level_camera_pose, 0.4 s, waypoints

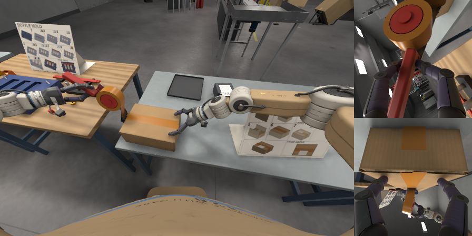R -14 473 336, -74 66 16, -21 0 -98, 104, tips 0 -60 146, 0 60 146. L -393 348 424, 71 29 64, -45 89 10, 15, tips 0 11 142, 0 -20 148. Base. Head 0 52. Camera 591, 0 79 61, 100 0 0
R496618334426566516479500402104t500500500i500500500 L402587356571529564455589510015t500500500i500500500 B500500500 E500500

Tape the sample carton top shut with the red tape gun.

R497621334427567516479500402108t500496500i500501500 L403588356577512563481598505000t500478489i500547469 E499500
